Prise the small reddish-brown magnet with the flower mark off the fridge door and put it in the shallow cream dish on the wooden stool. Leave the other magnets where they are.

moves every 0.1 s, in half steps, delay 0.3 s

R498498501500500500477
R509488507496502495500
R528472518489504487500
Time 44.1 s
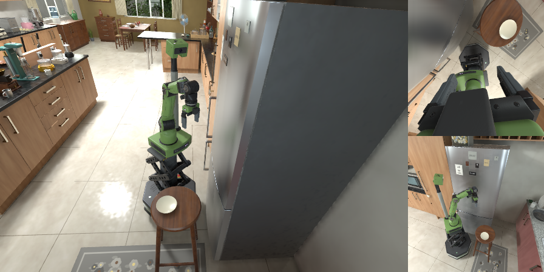C537 R488660493500600500433500425094e453626541

R543456529480504480500
R552446539476504475500
R554440544475502471500
R552438545475498471500
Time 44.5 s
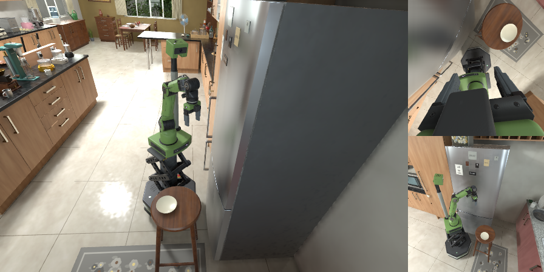C537 R492657495506600495432500427074e452626543

R549438546475494471500
R545436548475492471500
R539436550476488470500
R535436549477484472500
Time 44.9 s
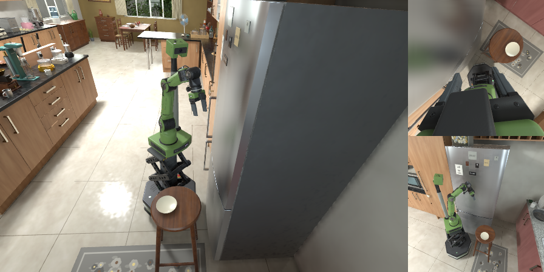C537 R504645504525594476432500427071e449623554

R528438547479482471500
R523440545481480471500
R519442542482480473500
R516442539483478472500
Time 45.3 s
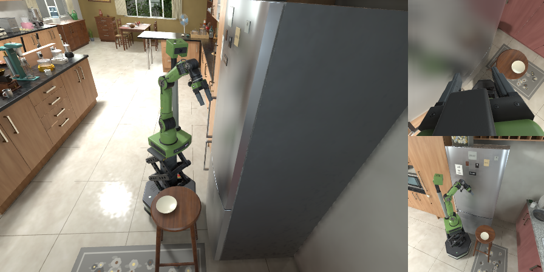C537 R513632515546581465439500421071e443623563

R514442538485478471500
R510444535486476473500
R509444531488476472500
R508444527489476470500
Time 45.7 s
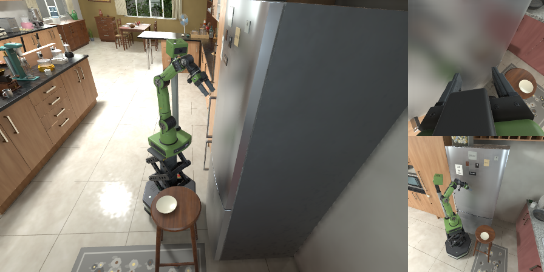C537 R517620524567565464452500412071e435623567

R506444523491476469500
R504444522491476469500
R505444519491478469500
R504444518493478469500
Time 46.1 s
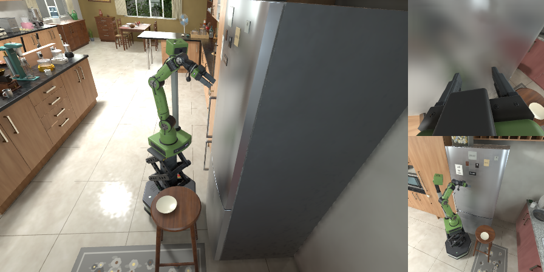C537 R519608530584547472468500405071e427624565

R504444516495478468500
R502444512497478467500
R501448508498480471500
R501458504498484477500
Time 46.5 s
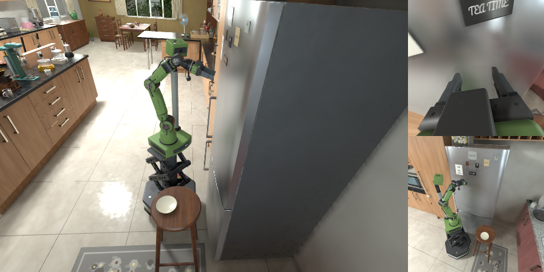C537 R521597534595525484484500401071e420626560

R501472502498490484500
R498486501
hold
hold
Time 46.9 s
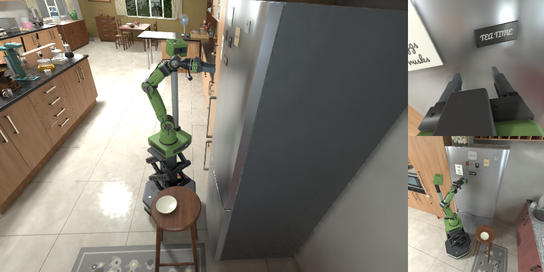C537 R521587536600507497497500400071e418627553

hold
hold
hold
hold
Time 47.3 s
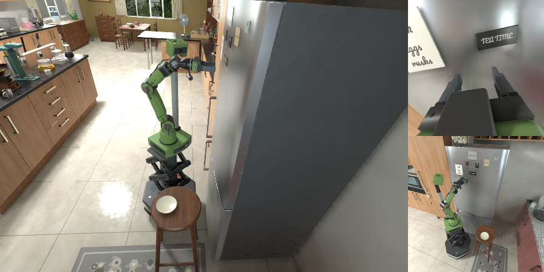C537 R521586536600505498498500400071e417627552

hold
R497496499
R497490499e501492504
R498480501e501482504
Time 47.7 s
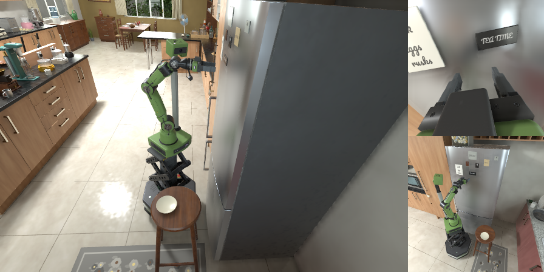C537 R521586536600505498498500400071e417627552

R498468501e498468501
R498458501e498460501
R497448499e502454499
R497444499e508454497
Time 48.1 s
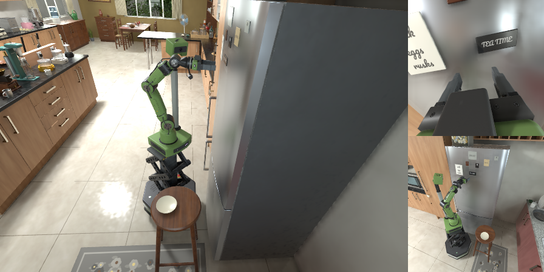C537 R521584536600505498498500400071e418625552

R499450498e504456499
R499456498e500458500
R497456499e498458501
R497456499e498458501
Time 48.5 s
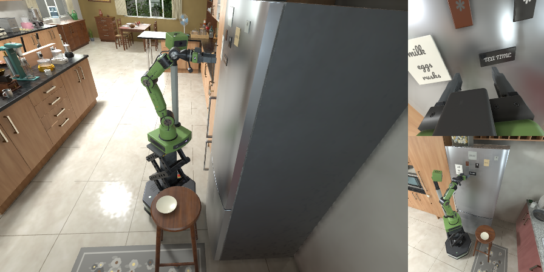C537 R521573536600505498498500400071e419616552

R498456501e498456501
R498456501e498456501
R497454499e498456501
R497452499e500456500
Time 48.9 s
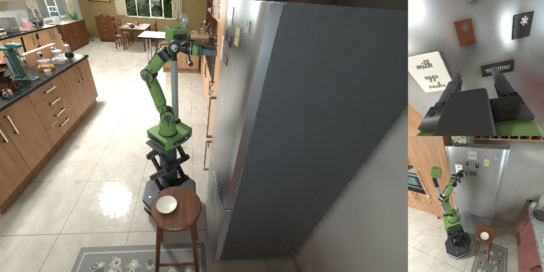C537 R521564536600505498498500400071e419607552

R497454499e500456500
R500458500e498456501
R500458500e498456501
R497456499e498456501
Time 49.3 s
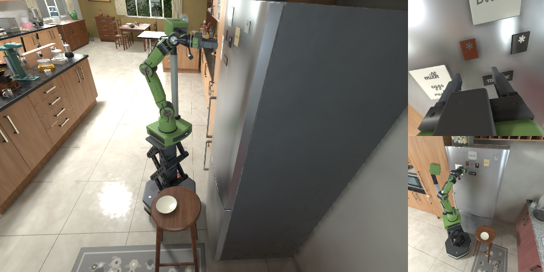C537 R521554536600505498498500400071e419598552

R497458499e496458501
R497466499e491460503
R498476501e491468503
hold
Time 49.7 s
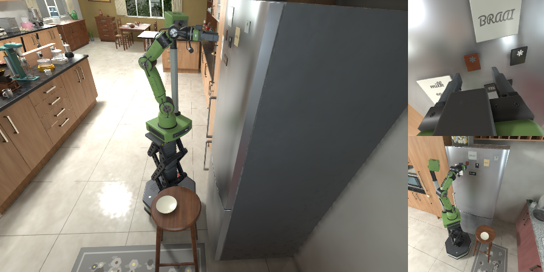C537 R521545536600505498498500400071e419588552

hold
R497500499
hold
hold
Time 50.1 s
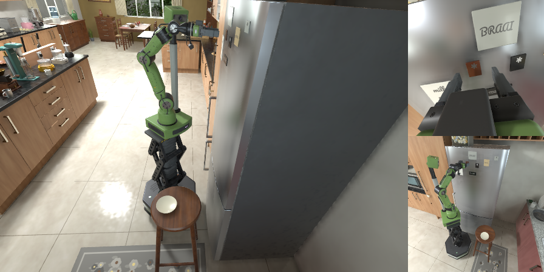C537 R521541536600505498498500400071e417582552

R510498503501498497497
R521500505500496494500
R532502507500494494500
R534502507500494494500
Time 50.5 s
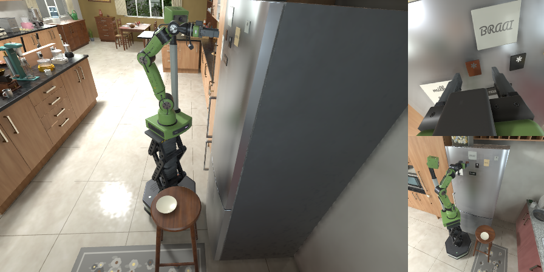C537 R522542536600504498498500400071e418582552

R531502504501496496497
R522500501
R513498502500500500497
R509496501
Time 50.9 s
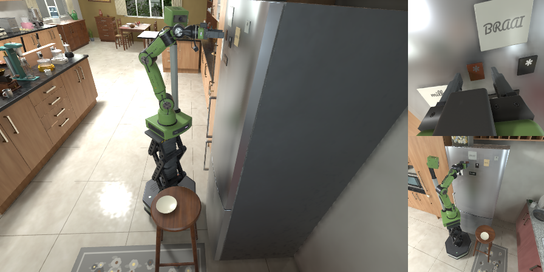C537 R529543537600500502502500400065e420582551

R506496500500500500497
hold
R500498500500500500497
hold
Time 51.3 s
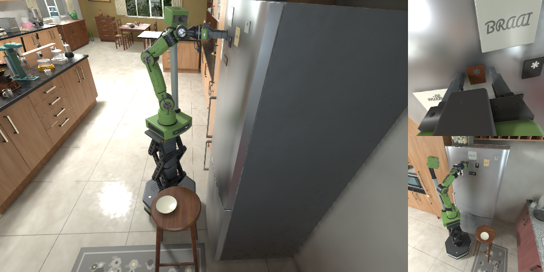C537 R532543538600500502502500400059e423581551

R498496501499500498497
R497496499
R497498499500500500497
hold
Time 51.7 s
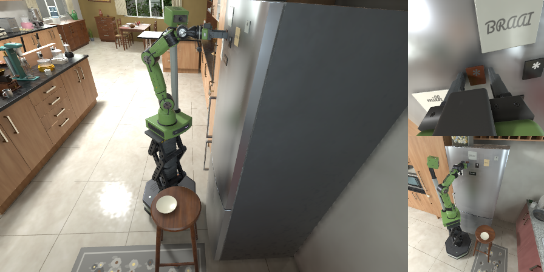C537 R533543538600500502502500400053e424581551

R498498501500500500497
hold
R497498499500500500497
hold
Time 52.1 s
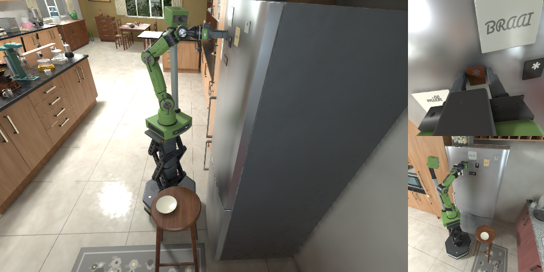C537 R533543537600500502502500400047e424581551

R497496499500500500497
hold
R498498501500500500497
hold
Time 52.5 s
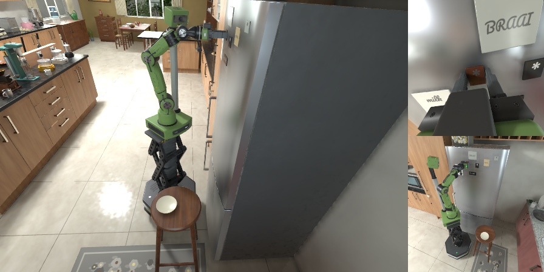C537 R533543537600500502502500400041e424581551

R497498499500500500497
R497496499502502499497
R496498499501502502490
R494498500500502506500
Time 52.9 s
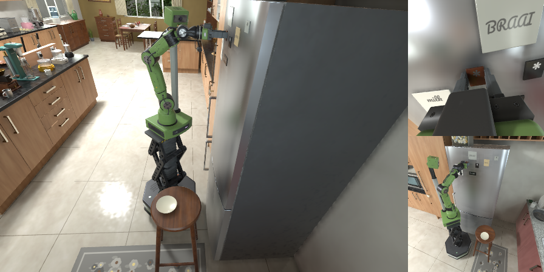C537 R533543538600500502502500400039e424581551

R493498498500502513500
R493498498500500517500
R493496498499500520500
R493496498500500523500
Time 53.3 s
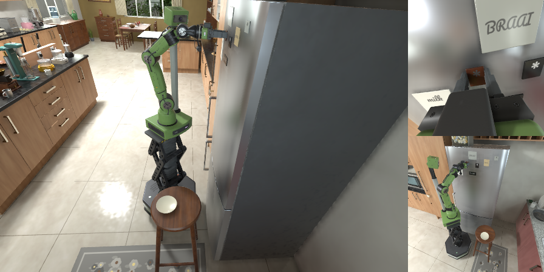C537 R532543538600503501501500400039e425581551

R484510497500500523500
R470532494500502523500
R451556482501506525500
R435578474501508532500
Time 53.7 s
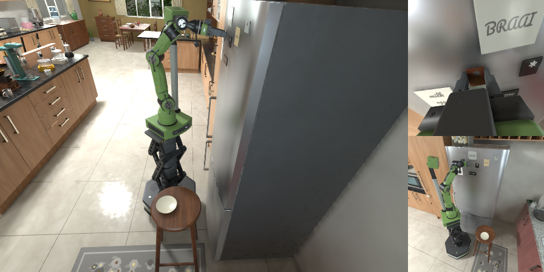C537 R531543537598519501501500400039e431580549

R433592469500510534500
R438598463500512536500
R445600458502514535500
R450600456503514533500
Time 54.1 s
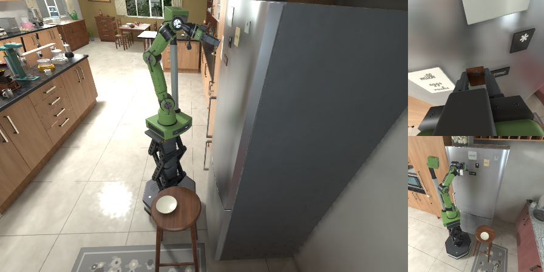C537 R521556533593538497496500400039e427580550

R453600453505514530500
R454598451505516530500
R458596447504518528500
R461596446506518528500
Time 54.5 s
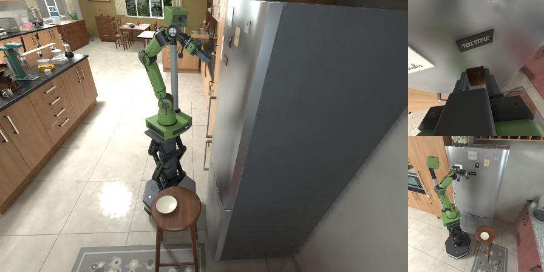C537 R510578524580558489486500401039e419582555

R465596445507518525500
R467596444506518523500
R467596444506518523500
R468596446506518523500
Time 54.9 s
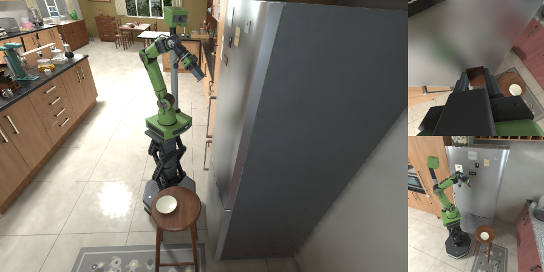C537 R501599513565574483474500403039e418582561

R471596444507520521500
R473596444507520519500
R473594442507518519500
R473594444508518516500
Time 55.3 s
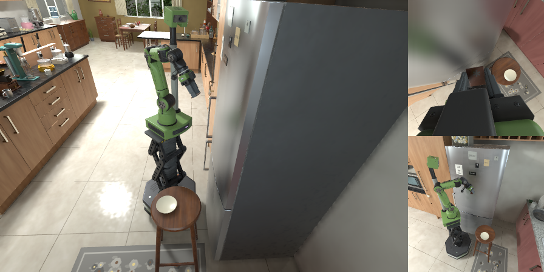C537 R495620502550584480462500407039e425580563

R476594445508518516500
R476594445507518514500
R478594444507518514500
R478594444507518512500
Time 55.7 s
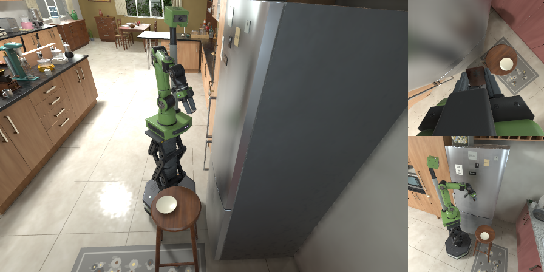C537 R490641490536591479450500413039e436578559

R478594446507518512500
R477594447508518510500
R479594448508516510500
R479594448508516510500
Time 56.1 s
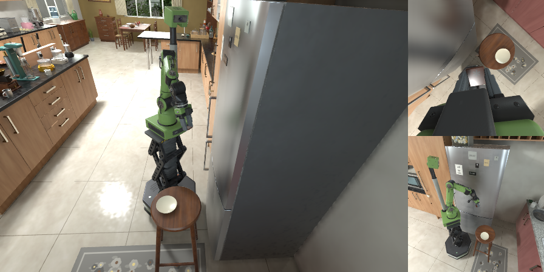C537 R485661478524595481439500420039e451580547

R479594448507516508500
R480596450507516508500
R479596452506514506500
R479596452506514506500
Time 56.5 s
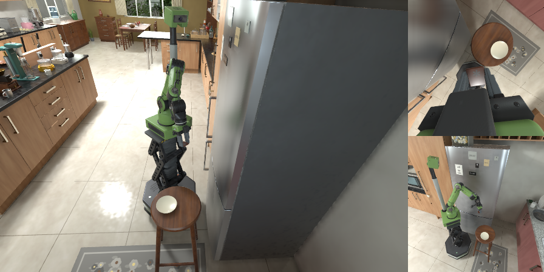C537 R481682467514598486430500428039e465588531

R479596452506514506500
R479596454504512505500
R480596456504512505500
R478596457506512504500
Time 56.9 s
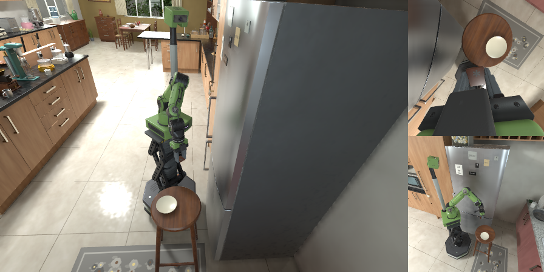C537 R476703457507599491423500436039e471601513

R476596458503510503500
R475598460503508501500
R474598463503508501500
R472598463503508503500
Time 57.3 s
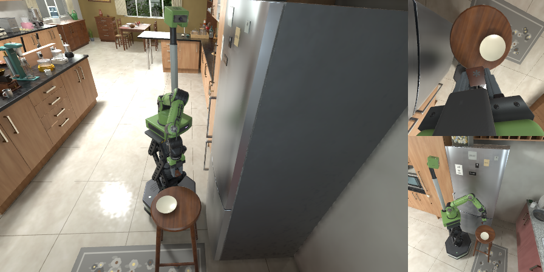C537 R471724448503600495418500443039e472619498

R473600465501508502500
R471600468500506500500
R471592472500504500500
R473580478
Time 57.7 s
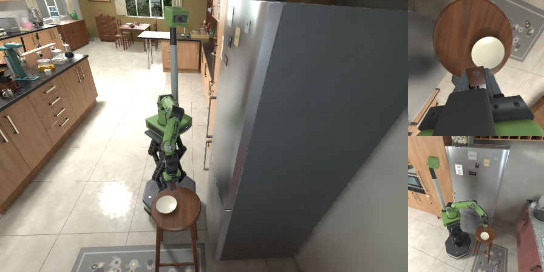C537 R464746440500600499414499448039e467639487

R477564483498502501500
R483548487
R488528491
R497512497
